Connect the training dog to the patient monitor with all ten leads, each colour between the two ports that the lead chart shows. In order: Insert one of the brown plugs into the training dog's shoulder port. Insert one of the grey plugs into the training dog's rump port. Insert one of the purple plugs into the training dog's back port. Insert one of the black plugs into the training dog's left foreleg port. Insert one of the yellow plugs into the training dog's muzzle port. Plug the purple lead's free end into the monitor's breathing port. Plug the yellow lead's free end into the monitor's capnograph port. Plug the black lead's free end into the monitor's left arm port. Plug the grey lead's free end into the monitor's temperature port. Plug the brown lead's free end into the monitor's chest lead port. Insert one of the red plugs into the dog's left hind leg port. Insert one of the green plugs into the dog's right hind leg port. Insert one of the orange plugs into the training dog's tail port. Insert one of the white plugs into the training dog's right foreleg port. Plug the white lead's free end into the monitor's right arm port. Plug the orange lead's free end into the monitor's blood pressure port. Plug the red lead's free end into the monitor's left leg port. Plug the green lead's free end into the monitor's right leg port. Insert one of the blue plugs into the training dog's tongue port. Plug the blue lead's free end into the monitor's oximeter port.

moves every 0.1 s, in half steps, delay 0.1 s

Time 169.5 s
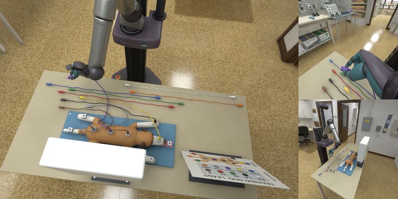C564 R415711385442579483472500596001t516534625i516557626m507545563r490543556l478542551e477602419

R546410409502474501500
R559440398502468501500
R570468390500462500500
R575488386500458500500t502517494i503482493
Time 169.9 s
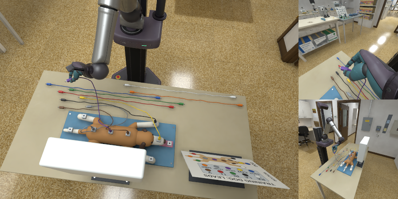C564 R425697367446580473455499589001t516535624i516557626m507545562r490543556l478542551e482600421

R577496385500456500500t502515495i503484494
R578498383500456500500t502510497i502489496r499501499
R578498383500458500500i502490497
R578500383498456499500t501510497m500500501
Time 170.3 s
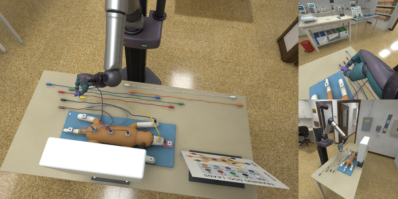C564 R437696349453580462436499577002t516534625i516557626m507545562r490543556l478542551e485603416

R578500383499456497500t501511497i501489497
R578500383499456497500t501512496i502487495
R577498385500456500500t501514496i502485495
R582504390500454500500t502516495i503483494m500500499
